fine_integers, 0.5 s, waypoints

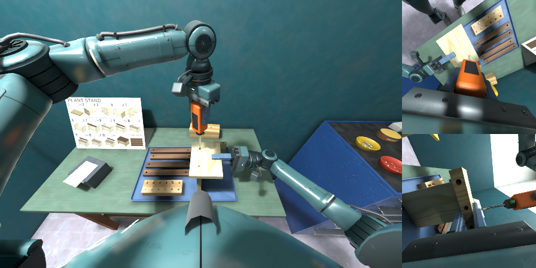R 414 -54 198, 2 100 -1, 0 1 100, 18. L 454 5 375, 1 0 -100, 70 72 1, 42. Base. Head 0 45. Camera 108 0 644, 71 0 -71, 0 -100 0
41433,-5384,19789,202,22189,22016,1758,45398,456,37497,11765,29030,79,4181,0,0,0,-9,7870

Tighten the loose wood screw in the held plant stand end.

41511,-5407,19316,119,22488,21804,44,45504,457,35831,12034,29025,84,3179,-1,3,2,-4,7869
